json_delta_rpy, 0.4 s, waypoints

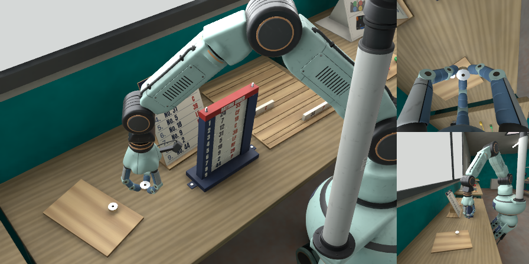R 336 422 133, 0 0 -100, -67 74 0, 21, tips 0 -18 146, 17 9 146, -15 9 146. Base. Camera -317 796 1036, 55 -47 -69, -62 -78 3

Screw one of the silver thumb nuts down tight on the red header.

{"arm": {"position": {"x": -21.7, "y": -97.8, "z": 113.0}, "rotation": {"roll": 0.1, "pitch": 0.4, "yaw": 13.2}, "grip": 0.04, "thumb": {"thumb_x": 0.0, "thumb_y": 7.0, "thumb_z": -2.5}, "index": {"index_x": -9.5, "index_y": -5.0, "index_z": -4.3}, "middle": {"middle_x": 9.4, "middle_y": -5.5, "middle_z": -4.0}}}
